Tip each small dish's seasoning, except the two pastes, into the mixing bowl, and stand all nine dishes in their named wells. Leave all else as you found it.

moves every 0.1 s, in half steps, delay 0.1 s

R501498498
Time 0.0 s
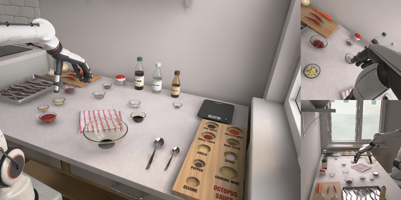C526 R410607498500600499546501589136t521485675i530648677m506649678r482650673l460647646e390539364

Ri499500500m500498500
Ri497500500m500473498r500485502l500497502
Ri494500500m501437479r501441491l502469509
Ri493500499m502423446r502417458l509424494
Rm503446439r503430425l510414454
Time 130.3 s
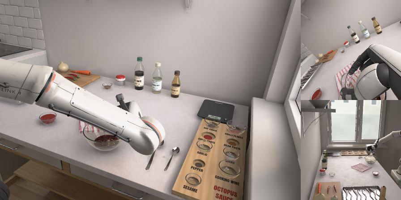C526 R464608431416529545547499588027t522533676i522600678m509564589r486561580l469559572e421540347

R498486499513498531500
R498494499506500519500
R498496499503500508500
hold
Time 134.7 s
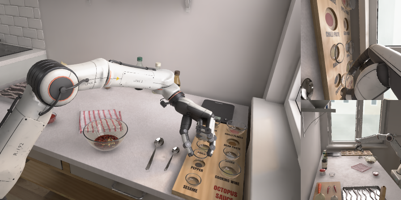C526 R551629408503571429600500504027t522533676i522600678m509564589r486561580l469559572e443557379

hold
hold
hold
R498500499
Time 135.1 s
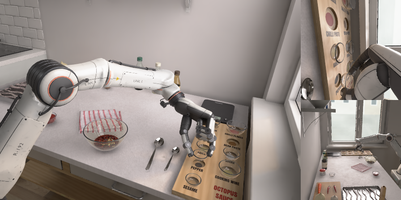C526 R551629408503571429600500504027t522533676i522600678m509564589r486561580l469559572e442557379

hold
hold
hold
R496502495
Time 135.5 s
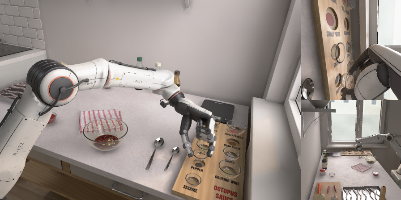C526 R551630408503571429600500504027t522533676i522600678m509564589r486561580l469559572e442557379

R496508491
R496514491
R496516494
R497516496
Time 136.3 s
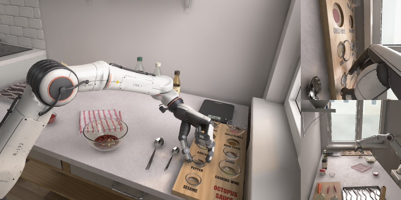C526 R551635406503571429600500504027t522533676i522600678m509564589r486561580l469559572e443557379

R498498499
hold
hold
Rt500506499i500494499
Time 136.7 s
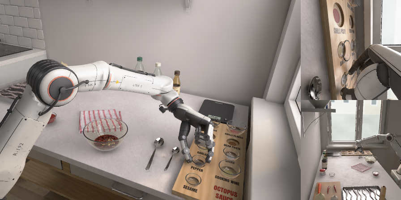C526 R551635406503571429600500504027t522533676i522600678m509564589r486561580l469559572e443557379

Rt501500500i500499500
Rt500499500i500501500
Rt500499500i500502500
Rt499498500i500502500
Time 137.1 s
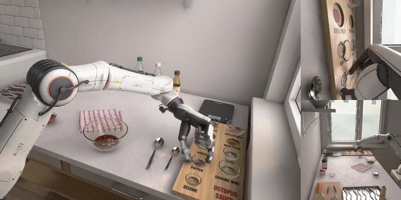C526 R551635406503571429600500504030t522531676i522601678m509564589r486561580l469559572e443557379

hold
Rt500499500
hold
Rt500498500i500503500
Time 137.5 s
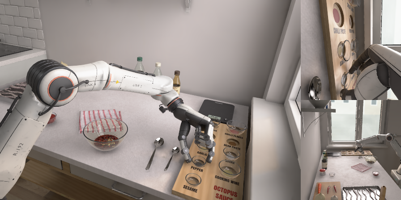C526 R551635406503571429600500504032t522530676i522603678m509564589r486561580l469559572e443557379

R498494499
R496486503t500498500m500499505r500498503l500498503
R490476511500498500500m500499508r500496505l500499505
R479468528500494500500t500499500m500499508r500497509l501496506
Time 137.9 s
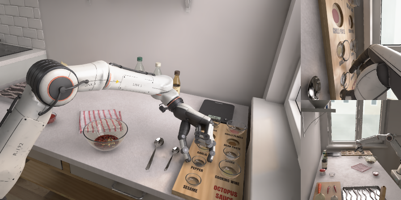C526 R550633407503571429600500504035t522528676i522606678m509563592r486560581l469558574e442556379

R465464547500490500500m499500509r500500506l501498507
R447464569500484500500t500494500i500505500m499499508r500500504l501499506
R433466587500476500500t499492500i499508500r500500503
R424470596500470500500m500500503r500500503l501500503
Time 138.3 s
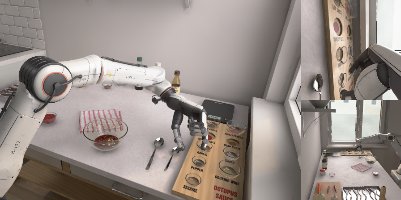C526 R542626419510571430599500514039t522525676i522609678m509562603r486558589l470556582e435553380

R422474600500466500500i500503500r500500503
R420478601500464500500r500500503
R420480601502462501500r500499502
R423484598502460501500
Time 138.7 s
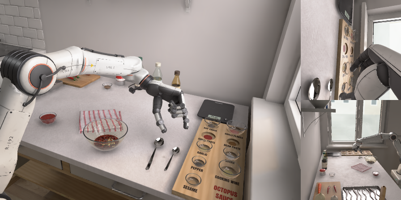C526 R528621439526570434593499536046t521520676i521613678m509562605r486558593l470555584e427550380

R424486596502458501500
R424492596501456503500
R425492594501456503500
R426496593502454501500
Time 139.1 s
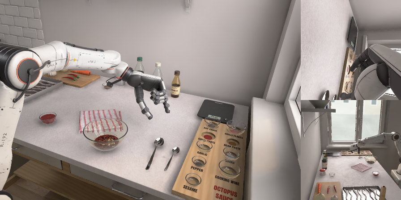C526 R511618464547570446575500566047t521519676i522613678m509562605r486557594l470555585e418548380

R427496591504454502500
R427496591504454502500
R428498589502454501500
R431500588502452501500
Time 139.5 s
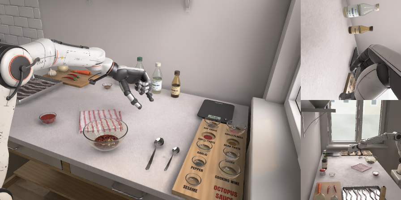C526 R496618485562570465548500587047t521519676i522613678m509562605r486557594l470555585e413547379

R432500589504452502500
R431502591503452504500
R431502591501452503500
R432502589502454501500
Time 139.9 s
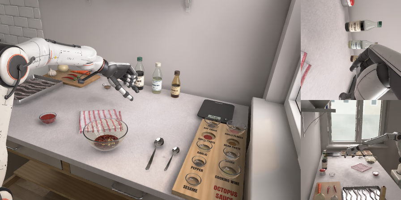C526 R481618506570570488516501599047t521519676i522613678m509562605r486557594l470555585e411548382

R434504590504454502500
R436506591504454502500
R435508593504454502500
R435510593504456502500
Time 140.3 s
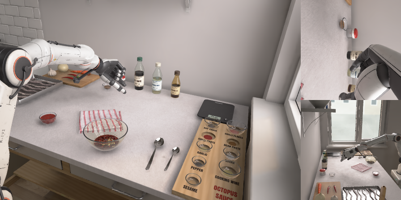C526 R466619527570570511482502598047t521519676i522613678m509562605r486557594l470555585e411552389

R436512595504458502500
R435514597504458502500
R435516597504460502500
R438518596504464502500
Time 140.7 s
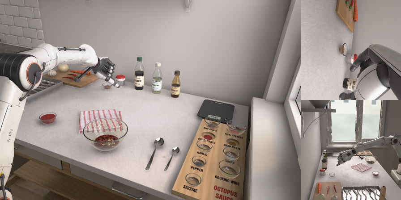C526 R451622549563570532454501589047t521519676i522613678m509562605r486557594l470555585e412562401

R439520594504466502500
R448520579504472502500
R460516561504480502500
R476508539504486502500
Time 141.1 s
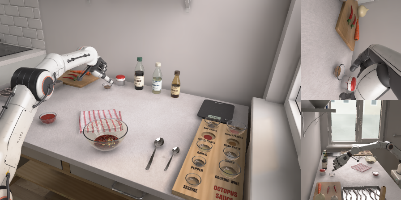C526 R438627569555571545436501577047t521519676i522613678m509562605r486557594l470555585e412578415

R490502520
R499500506
R502500501502498501500
hold
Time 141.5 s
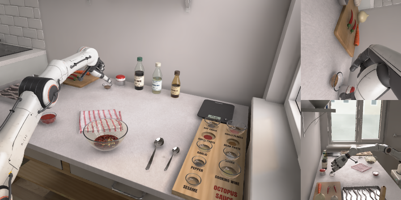C526 R435628573553571548433500574047t521519676i522613678m509562605r486557594l470555585e413582418

hold
hold
hold
R502496496
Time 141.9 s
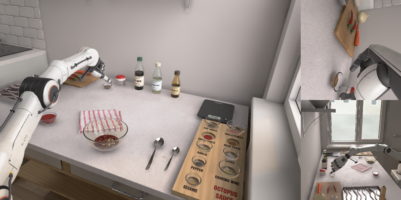C526 R435628573552570548432500573047t521519676i522613678m509562605r486557594l470555585e413582418

R504494497
hold
hold
hold
